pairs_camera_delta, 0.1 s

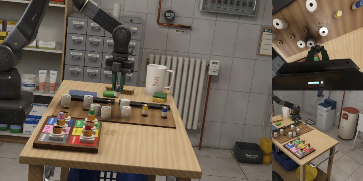R -77 -10 1886, -10 96 24, 94 17 -29, 22. Base. Camera 1447, 10 -96 -24

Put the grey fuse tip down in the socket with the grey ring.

position x=-26 y=+9 z=-47 rotation rx=-0.3 ry=+0.0 rz=+0.1 grip=-22 | base forward=+0 left=+0 turn_left=+0.0
